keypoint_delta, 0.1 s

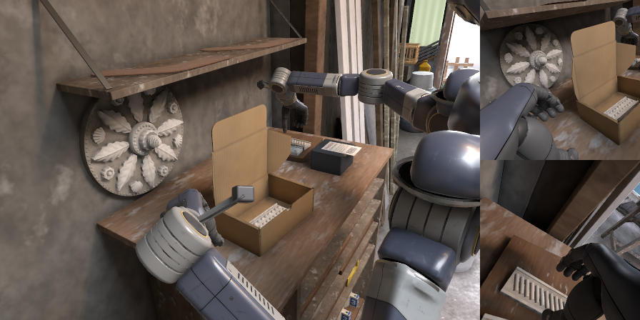R 171 466 1278, -6 100 6, 64 0 77, 59, tips 15 10 124, 21 84 126, 4 84 126, -12 84 122, -27 86 110. L -77 380 532, 26 82 51, 44 38 -82, 56, tips 15 -11 125, 21 -82 125, 4 -82 125, -13 -83 122, -27 -85 109. Base. Camera 559, -2 42 91, 100 6 0

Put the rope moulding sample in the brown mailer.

R499503500t500500501i500500500m500501500r500500500l500499500 L500500500500500500500500500t500500500i500500500m500500500r500500500
